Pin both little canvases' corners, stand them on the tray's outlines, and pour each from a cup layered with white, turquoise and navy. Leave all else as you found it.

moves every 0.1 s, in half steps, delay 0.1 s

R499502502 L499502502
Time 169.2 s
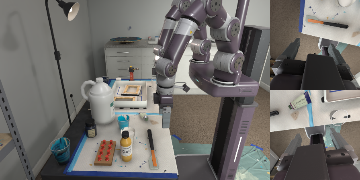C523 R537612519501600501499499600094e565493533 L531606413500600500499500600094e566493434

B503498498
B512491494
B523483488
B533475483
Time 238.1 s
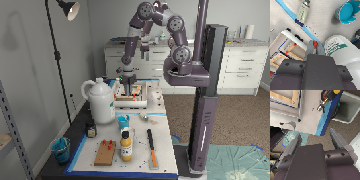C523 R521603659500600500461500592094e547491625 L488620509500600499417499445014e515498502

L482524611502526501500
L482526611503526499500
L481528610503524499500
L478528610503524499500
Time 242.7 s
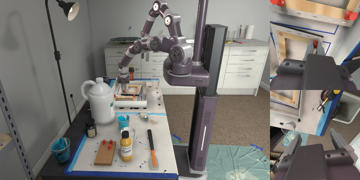C523 R521603659500600500461500592094e547491625 L475653592500600500400500504014e510552553

hold
L499502502500500500512
hold
hold
hold
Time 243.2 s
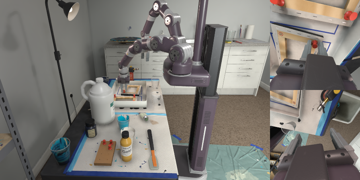C523 R521603659500600500461500592094e547491625 L475653592499600501400499504026e510551553

L499502502
L499488502
L499470497
L504450481
L512440461498496499500
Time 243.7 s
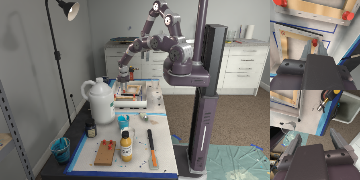C523 R521603659500600500461500592094e547491625 L475649592499600501400499504026e510547552

L519444430498488499500
L522456401498480499500
L525468384499472497500
L528474377499468497500
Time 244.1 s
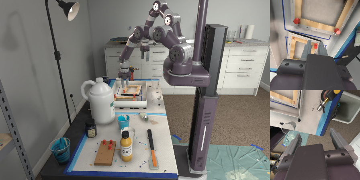C523 R521603659500600500461500592094e547491625 L479637577499600501400499496026e511527545

L529476375498468499500
L529478375498468499500
L529478375497468498500
L527478374497468498500
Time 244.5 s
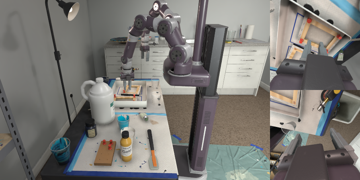C523 R521603659500600500461500592094e547491625 L485630549499600502404500472026e512512530

L524480372498466499500
L519482371497464498500
L513486370497464498500
L505490368496464500500
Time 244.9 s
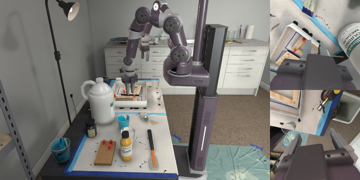C523 R521603659500600500461500592094e547491625 L491625521499600501414500449026e514503512

L496498367497462498500
L488504369498462499500
L476508369497460501500
L468514371496460500500
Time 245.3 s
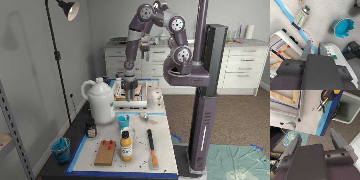C523 R521603659500600500461500592094e547491625 L491624493500600502432501427026e513500493

L459522375497460498500
L451526377496458500500
L447528379496460500500
L443530382497460501500
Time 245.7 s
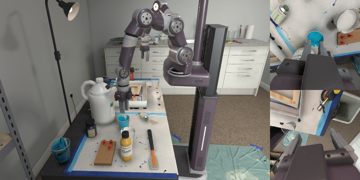C523 R521603659500600500461500592094e547491625 L483627465500600501458501409026e509507475

L442534383497460501500
L444540387497462501500
L455554400497470501500
L468566418497480501500
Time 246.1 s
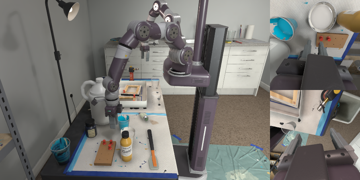C523 R521603659500600500461500592094e547491625 L471635440500600501486502401026e504520460

L482560445497490501500
L491546472496496502500
L496526488496498502500
hold
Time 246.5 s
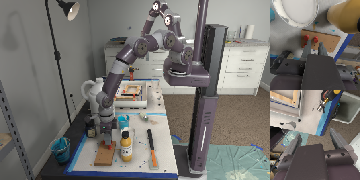C523 R521603659500600500461500592094e547491625 L466647427500600501495501400026e502536452

hold
hold
L499516502
L499528502
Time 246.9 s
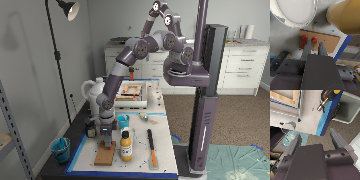C523 R521603659500600500461500592094e547491625 L466648426500600500496500400026e502536452

L499534502
L497532501
L499520502
hold
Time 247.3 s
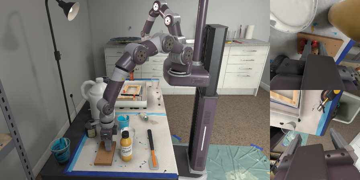C523 R521603659500600500461500592094e547491625 L466655426500600500496500400026e501542451

hold
L498502503498500499475
hold
L499502502
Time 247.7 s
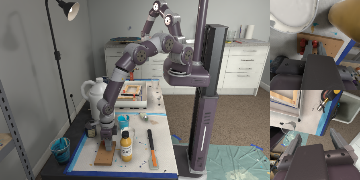C523 R521603659500600500461500592094e547491625 L466655427500600500496500400014e501542451

hold
L499498502
L499484502
L499468506
L500444519
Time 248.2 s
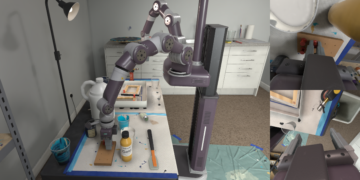C523 R521603659500600500461500592094e547491625 L466652426500600499496499400013e501538452

L503426534501504498500
L514426555501514498500
L526438574501526498500
L530452581501534498500
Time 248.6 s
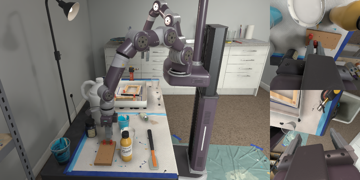C523 R521603659500600500461500592094e547491625 L468638433500600499491499400013e503525457

L534462583501536498500
L535466584501536498500
L537468585501538498500
L537470585501538498500
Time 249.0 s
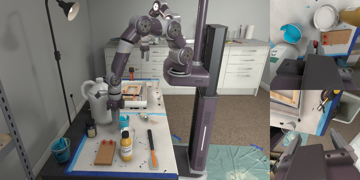C523 R521603659500600500461500592094e547491625 L475628451499600499465498406013e507511468

L535470584503538499500
L534472586503538499500
L533478588501538498500
L530482590501538498500
